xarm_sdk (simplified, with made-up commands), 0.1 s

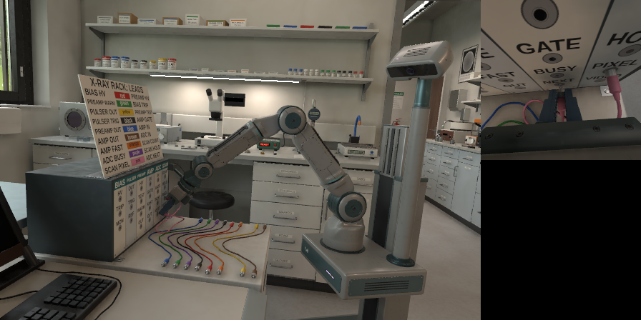R 721 -126 57, 58 -22 -78, -36 -93 -1, 12. Base. Camera 708 1081 439, -21 -97 -15, -98 20 6
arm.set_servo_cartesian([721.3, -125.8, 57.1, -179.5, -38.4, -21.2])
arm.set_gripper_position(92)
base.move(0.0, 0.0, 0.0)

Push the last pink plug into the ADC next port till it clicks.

arm.set_servo_cartesian([715.0, -123.5, 76.0, -179.5, -38.2, -21.2])
arm.set_gripper_position(0)
base.move(-0.8, 0.0, 0.0)
